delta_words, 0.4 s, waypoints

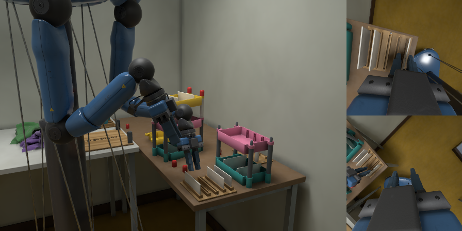R 4 312 883, 43 90 -5, -12 0 -99, 34. L 80 530 1138, 18 91 -36, -89 0 -45, 20. Base. Camera 636, 0 27 96, 100 1 0

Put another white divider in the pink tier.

R right 0 L left 5 down 10 near 6 cw 3 B500500500
